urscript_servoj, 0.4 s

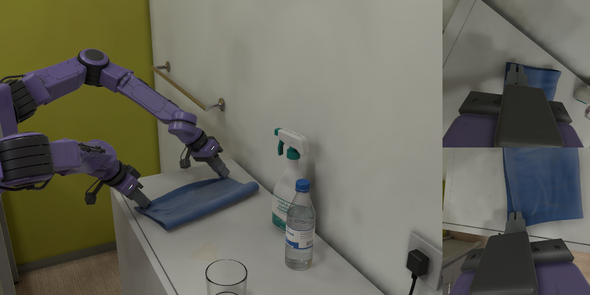R joints 99 -19 66 83 53 51 -126, 395 275 31, 35 46 -82, 79 -61 0, 2. L joints 118 73 38 97 48 50 -95, 578 495 28, 53 22 -82, 75 -58 32, 3. Torso joints 757. Camera 851 -868 725, -18 90 -40, 98 20 -1
servoj([1.7232, -0.3338, 1.1460, 1.4521, 0.9243, 0.8956, -2.2023]) # right
rq_move(249) # right
servoj([2.0569, 1.2766, 0.6712, 1.6900, 0.8339, 0.8655, -1.6650]) # left
rq_move(246) # left
set_torso([0.757])

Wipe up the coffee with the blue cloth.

servoj([1.7261, -0.3363, 1.1449, 1.4688, 0.9101, 0.9007, -2.1817]) # right
rq_move(254) # right
servoj([2.0623, 1.2851, 0.6686, 1.7061, 0.8174, 0.8754, -1.6549]) # left
rq_move(255) # left
